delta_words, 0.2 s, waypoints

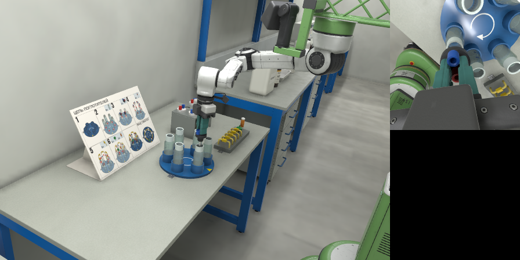R 83 576 1234, 0 100 0, -53 -1 85, 15. Base. Camera 1583, 4 42 90, 100 -10 0

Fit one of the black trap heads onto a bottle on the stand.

R right 1 down 19 near 1 close 6 B500500500
